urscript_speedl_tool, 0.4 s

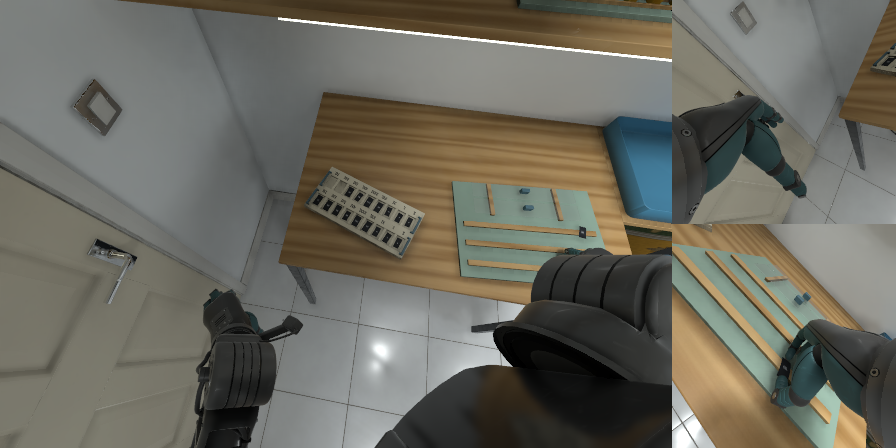R 646 744 187, 0 100 0, -23 -1 97, 18, tips 17 23 106, 17 69 108, 7 43 68, -10 40 59. L -180 577 54, 0 100 0, 71 0 -71, 96, tips 15 12 123, 21 -106 124, 4 -106 125, -13 -107 122. Base. Head -45 66. Camera 756, 0 91 41, 100 0 0

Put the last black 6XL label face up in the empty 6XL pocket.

speedl(in_tool([0.013, 0.011, -0.059, 0.00, 0.00, -0.01]), a=5) # right
rq_move(248) # right
set_thumb([0.000, 0.000, 0.000]) # right
set_index([0.000, 0.000, 0.000]) # right
set_middle([0.000, 0.001, -0.010]) # right
set_ring([0.000, 0.002, -0.004]) # right
speedl(in_tool([0.000, 0.000, 0.000, 0.00, 0.00, 0.00]), a=5) # left
rq_move(0) # left
set_thumb([0.000, 0.000, 0.000]) # left
set_index([0.000, 0.000, 0.000]) # left
set_middle([0.000, 0.000, 0.000]) # left
set_ring([0.000, 0.000, 0.000]) # left
set_base([0.000, 0.000, 0.000])
set_head([0.00, 0.00])
